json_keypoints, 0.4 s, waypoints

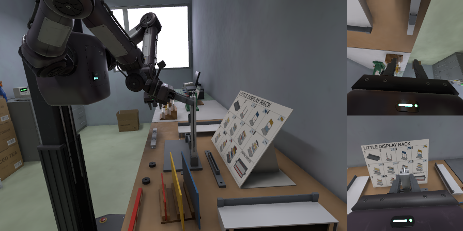R 524 -107 275, 91 11 -41, 12 -99 0, 24. L 313 287 165, -10 66 -74, -99 -14 0, 46. Base. Camera 536 -811 416, -10 96 -26, 99 9 -5
{"right": {"points": [415.3, -120.4, 323.9, 521.4, -85.9, 274.7, 526.6, -129.1, 274.8]}, "left": {"points": [324.6, 207.3, 254.5, 280.2, 281.9, 165.2, 345.8, 291.3, 165.0]}, "base": [0.0, 0.0, 0.000]}

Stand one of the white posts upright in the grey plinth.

{"right": {"points": [415.1, -120.7, 313.5, 522.6, -97.7, 264.3, 525.0, -118.0, 264.5]}}
